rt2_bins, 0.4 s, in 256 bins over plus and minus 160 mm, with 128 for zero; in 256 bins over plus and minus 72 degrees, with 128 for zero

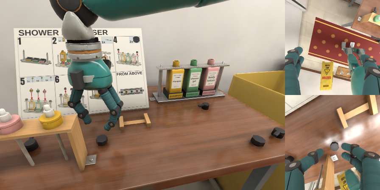R 464 -61 67, 1 0 -100, -62 -79 -1, 40, tips 0 -29 145, 12 28 146, -12 28 146. L 343 380 352, 0 0 -100, 0 -100 0, 126, tips 0 75 145, 12 -74 147, -12 -74 147. Base. Head -27 27. Camera 190 -42 264, 79 -40 -45, -45 -89 0

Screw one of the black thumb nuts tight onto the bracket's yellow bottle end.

0 121 130 108 128 128 128 174 128 128 128 128 128 128 128 128 128 128 128 128 128 128 128 0 128 128 128 128 128 128 128 128 128 128 128 128 128 128
